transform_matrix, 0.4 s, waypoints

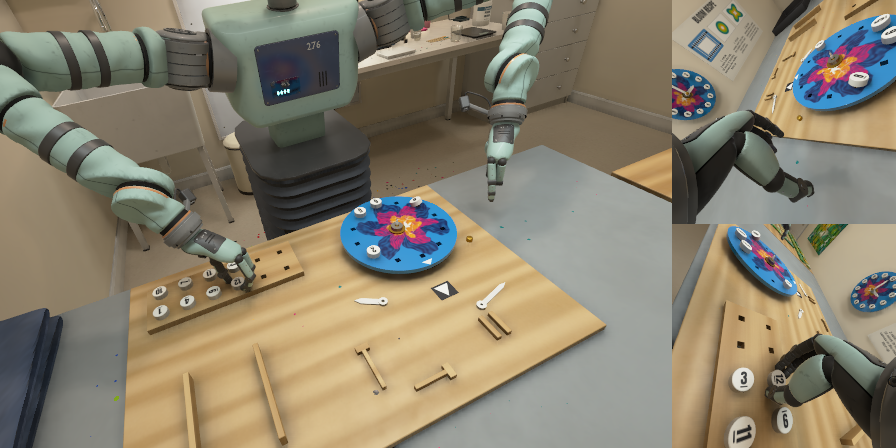R 438 -271 36, 0 0 -100, 65 76 0, 22, tips 12 21 105, 18 56 105, 3 55 105. L 480 236 79, 0 0 -100, -77 64 0, 48, tips 13 2 103, 12 -80 105, 5 -37 62. Base. Camera 915 -239 480, -74 25 -62, 40 91 -10
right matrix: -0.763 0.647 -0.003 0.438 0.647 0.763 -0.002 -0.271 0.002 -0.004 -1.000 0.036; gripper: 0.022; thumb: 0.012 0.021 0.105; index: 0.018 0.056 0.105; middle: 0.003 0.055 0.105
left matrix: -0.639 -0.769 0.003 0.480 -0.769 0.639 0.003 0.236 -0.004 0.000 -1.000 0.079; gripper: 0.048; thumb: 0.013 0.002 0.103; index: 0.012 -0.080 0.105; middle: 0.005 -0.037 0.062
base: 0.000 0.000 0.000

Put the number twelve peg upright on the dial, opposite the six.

right matrix: -0.763 0.646 -0.003 0.438 0.646 0.763 -0.001 -0.271 0.001 -0.002 -1.000 0.036; gripper: 0.003; thumb: 0.013 0.035 0.101; index: 0.017 0.048 0.103; middle: 0.003 0.050 0.104
left matrix: -0.639 -0.769 0.002 0.480 -0.769 0.639 0.002 0.236 -0.003 0.000 -1.000 0.079; thumb: 0.013 0.002 0.104; index: 0.013 -0.080 0.105; middle: 0.005 -0.036 0.062
